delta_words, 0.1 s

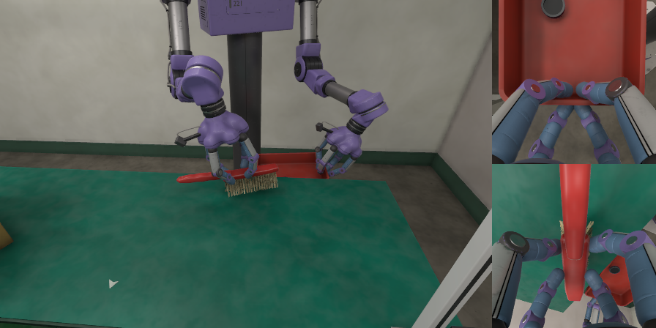R -33 458 624, 27 96 -8, 47 -6 88, 50, tips 0 -33 178, 38 0 178, 0 37 178, -34 0 178. L 275 596 819, -41 91 2, -62 -30 72, 12, tips 0 18 178, 16 0 178, -2 -14 177, -14 -2 177. Camera 1301, -1 57 82, 100 2 0

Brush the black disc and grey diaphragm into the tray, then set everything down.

R left 35 up 1 near 43 tipaway 1 cw 5 close 15t500513495i482492492m493482492r517507493 L right 1 up 46 away 1 tipaway 0 close 11t500498499i493498496m501504498r504502498
